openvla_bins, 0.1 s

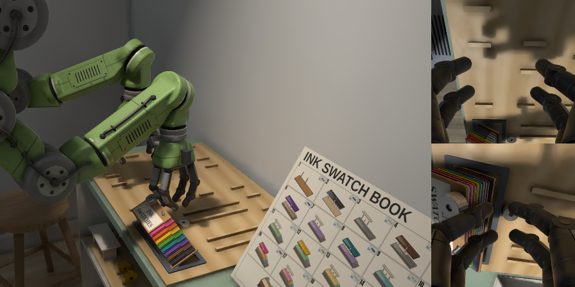R -92 131 1130, 0 95 32, 74 -22 63, 16, tips 18 -18 147, 18 14 146, -18 14 146, -18 -14 146. L -207 28 1288, -5 92 38, 88 -14 46, 69, tips 18 42 147, 18 -42 147, -18 -42 147, -18 42 147. Base. Camera 1368, 5 -92 -38

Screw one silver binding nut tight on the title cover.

129 128 129 128 128 128 28 128 129 128 128 128 128 128 128 128 128 128 128 128 128 128 128 128 128 140 128 128 128 128 128 128 128 128 128 128 128 128 128 128 128
